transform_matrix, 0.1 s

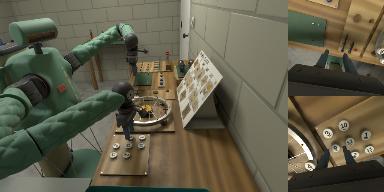R 611 -343 37, 0 0 -100, -19 -98 0, 42. L 572 165 129, 0 0 -100, 2 -100 0, 45. Base. Camera 780 -946 559, -13 87 -48, 99 10 -8
right matrix: 0.982 -0.188 0.000 0.611 -0.188 -0.982 0.001 -0.343 0.000 -0.001 -1.000 0.037; gripper: 0.042
left matrix: 1.000 0.019 0.000 0.572 0.019 -1.000 0.004 0.165 0.000 -0.004 -1.000 0.129; gripper: 0.045
base: 0.000 0.000 0.000

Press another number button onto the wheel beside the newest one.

right matrix: 0.982 -0.188 0.002 0.611 -0.188 -0.982 -0.001 -0.342 0.002 0.000 -1.000 0.037
left matrix: 1.000 0.019 0.000 0.572 0.019 -1.000 0.004 0.165 0.001 -0.004 -1.000 0.129
